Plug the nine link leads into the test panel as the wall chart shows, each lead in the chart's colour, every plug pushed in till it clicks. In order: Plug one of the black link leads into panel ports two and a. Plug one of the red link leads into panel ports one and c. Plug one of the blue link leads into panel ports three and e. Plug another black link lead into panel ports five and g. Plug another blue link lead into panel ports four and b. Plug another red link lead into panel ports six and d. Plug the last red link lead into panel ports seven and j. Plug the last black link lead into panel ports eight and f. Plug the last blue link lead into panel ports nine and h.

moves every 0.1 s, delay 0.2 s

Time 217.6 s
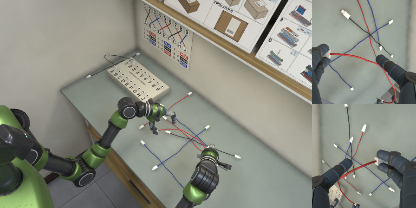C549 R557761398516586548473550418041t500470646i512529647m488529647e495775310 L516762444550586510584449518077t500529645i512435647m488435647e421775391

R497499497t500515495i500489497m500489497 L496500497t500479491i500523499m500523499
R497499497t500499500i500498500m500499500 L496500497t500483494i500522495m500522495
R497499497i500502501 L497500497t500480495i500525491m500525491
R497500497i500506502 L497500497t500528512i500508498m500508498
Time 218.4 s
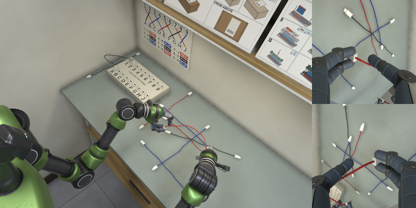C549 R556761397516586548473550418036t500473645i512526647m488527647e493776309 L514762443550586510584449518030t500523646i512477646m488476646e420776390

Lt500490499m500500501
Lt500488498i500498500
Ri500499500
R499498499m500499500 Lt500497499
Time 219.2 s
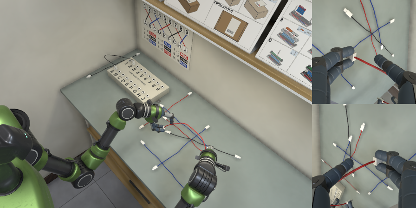C549 R555760397516586549473551418037t500473645i512527647m488527647e493776309 L514762443550586510584449518035t500527645i512475646m488475647e420776390

R465470519516479483500 L494480515505498493500
R462474518520477482500i500499499 L491481520505497492500m500501500
R462478518524478483500 L489481525505496492500
R463481518527481485500 L486482530505495491500
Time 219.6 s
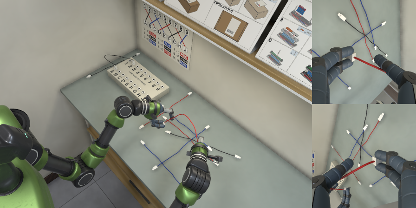C549 R547750403518576562496564423036t500473645i512526647m488526647e492776309 L514756446555582514581443516035t500527645i512474646m488474646e420776391

R465483520529486488500 L484482536506494491500i500499501
R467486523530490492500m500500499 L481482541506493491500
R468489529530497499500 L478482548507491490500i500500501
R470492535528502505500 L475482555507490490500
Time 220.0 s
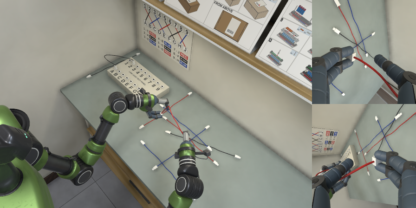C549 R534743410514551585522582447036t500473645i512526646m488526647e484779303 L510750457562576522574435517036t500527645i512474647m488474647e418776393

R471495542523508512500i500500501 L473483560507489490500m500502500
R473498548517511516500 L472485563506488490500
R475502551512514519500 L472488562505488491500i500499500
R477503552508515520500 L473491560505489492500
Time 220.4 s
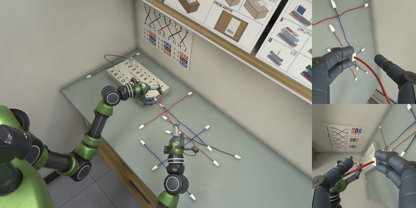C549 R525740422514525596516595473036t500473645i512526646m488526646e478781299 L502744475566567534564426519035t500527645i512475647m488474647e416775397

R479504548506516519500m500500501 L475494555504490493500i500499499
R481504543503516518500 L477496549503491494500
R482506541502516517500 L478498546502491495500
R480508544500517517500 L478501548501490495500
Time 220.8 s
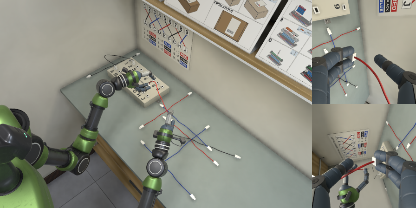C549 R518741439525520595491598482036t500473645i512526647m488526646e476780306 L493741495567558545555419523035t500527645i512475647m488475647e413773403

R477511551497519517500 L477504552501490495500
R473512558493522514500 L476510555499489495500
R471513562487524510500 L476513555498490496500
R471513560482523506500i500500499 L478518549497490497500
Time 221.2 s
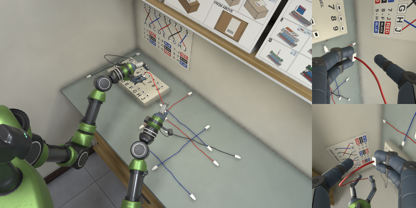C549 R511744455539527588469594485036t500473645i512526647m488526647e473776319 L486742511565554553547416527035t500527645i512475646m488475647e412771408

R473511555478520503500 L481520541497492498500
R476511548477516500500 L486522531496493499500
R480509541478511499500 L489522524495495500500
R483508533482506499500m500499499 L493522518495497501500i500498501
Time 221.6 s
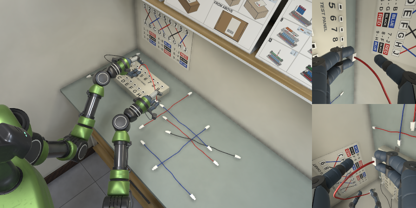C549 R503750475556545569458588477036t500473645i512526646m488526647e467761344 L479748528562554557541416535035t500527645i512475646m488475647e411768414

R488506525486502499500 L495519513495498502500
R492504514
Ri500501501 L499505502
Li500499500m500501499
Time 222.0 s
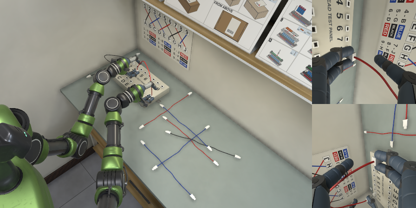C549 R497753485562556554458583463036t500473645i512526646m488526646e462743361 L476756534559558556541418541035t500527645i512474647m488475647e410766417

L500499498
hold
Rm500500501
Li500499500
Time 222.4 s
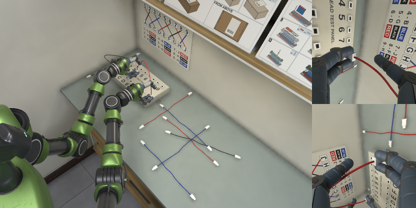C549 R497753486562557554458582461036t500473645i512526647m488526646e461740363 L476757535559559556541419542035t500527645i512474647m488475646e411766418

L500498498m500501500
R501498497 L500497497i500500501
hold
Rm500500499
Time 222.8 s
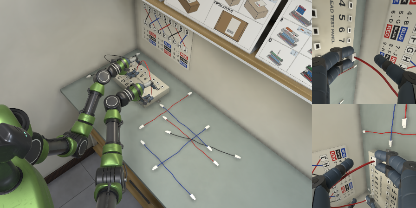C549 R497753486562557554458582461036t500473645i512527647m488526647e461740363 L476757535559559556541419542035t500527645i512474647m488475646e411766418

hold
Ri500500499 Li500500499m500501500
hold
Li500499499
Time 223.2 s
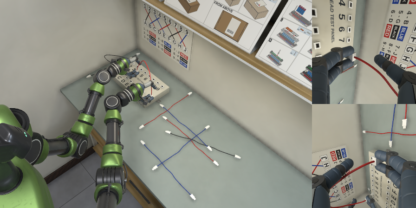C549 R497753486562557554458582461036t500473645i512527647m488526646e461741363 L476756534559559556541419542035t500527645i512475647m488475646e411766418

hold
Li500499500 B500501500
B501502500
Ri500499501m500499500 B502504500
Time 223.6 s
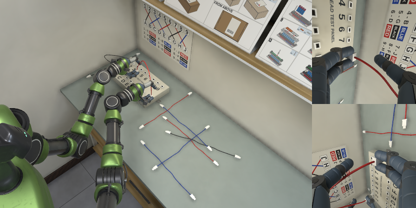C549 R497753486562557554458582461036t500473645i512526646m488526646e461741363 L476756534559559556541419542035t500527645i512475646m488475646e411766418

L500499499 B503505500
Lm500500501 B503507500
B504508500
B504508500
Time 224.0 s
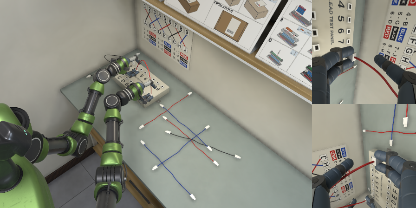C549 R497753488562557554458582461036t500473645i512526647m488526646e461740364 L476756536559559556541419542035t500527645i512475646m488475646e410766419

Rm500500501 Li500499501 B504509500
Lm500500499 B504509500
Ri500501500 B505510500
B505509500
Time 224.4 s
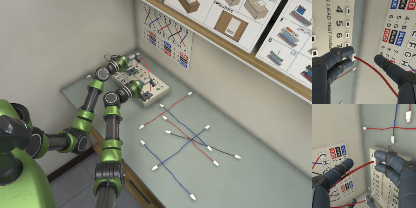C549 R495753492562557554458582461036t500473645i512526647m488526647e460741368 L475756540558559556541419542035t500527645i512474647m488475647e409766423

R500499498 B505509500
Li500501500 B504509500
Rm500500499 B504509500
Ri500500499 Lm500501500 B503507500
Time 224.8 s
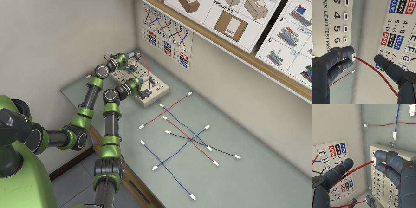C549 R494753496562557554458582461036t500473645i512526647m488526647e459741372 L474757544559559556541419542035t500527645i512474647m488474647e408766427

B503506500
Li500500499 B502505500
B502504500
hold
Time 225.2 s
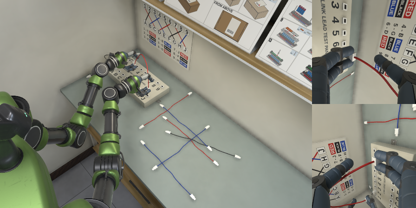C549 R493753499562557554458582461036t500473645i512526646m488526646e458741375 L472756547559559556541419542035t500527645i512475647m488475647e407766430

B501502500
B505510500
B511523500
Ri500500501 B518536499
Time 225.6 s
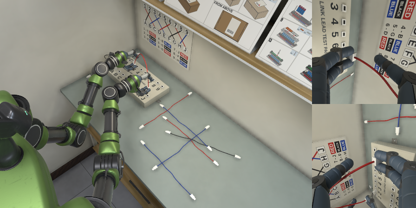C549 R493753500562557554458582461036t500473645i512526646m488526646e457741376 L472756548558559556541419542035t500527645i512475646m488475647e407766432

R498502505499500500500 B522546499
Li500500501 B525552500
R499499500 B525553500
B524548500
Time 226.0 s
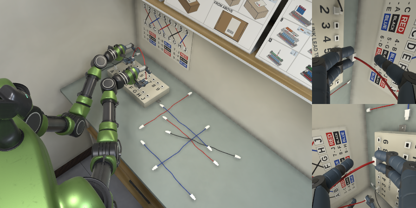C549 R489753517562558554458582461036t500473645i512526647m488526646e454740391 L468757565558559556541419542035t500527645i512475646m488475647e403766446

Rm500500501 B520541500
Li500499500 B515531500
B508518500
hold
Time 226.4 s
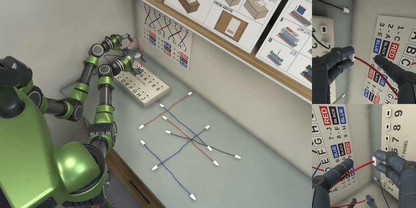C549 R482753538562558553458582461036t500473645i512526647m488526647e447741412 L462757586559559556541419542035t500527645i512475647m488475647e397766467

hold
hold
Ri500500499m500500499
hold
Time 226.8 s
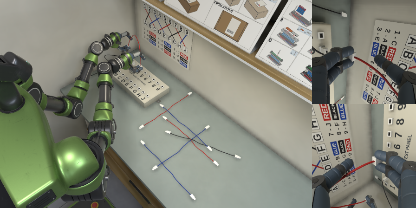C549 R482753540562558554458582461036t500473645i512526647m488526647e446741417 L461756588559559556541419542035t500527645i512475647m488475647e395766472

hold
Li500500499
hold
hold
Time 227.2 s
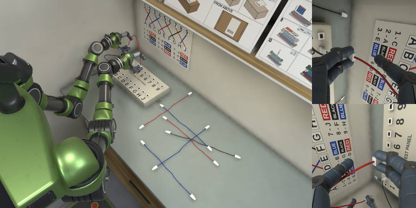C549 R481753541562558553458582461036t500473645i512526646m488526646e446740417 L461757589559559556541419542035t500527645i512475647m488475647e395766472

hold
hold
hold
Li500500501
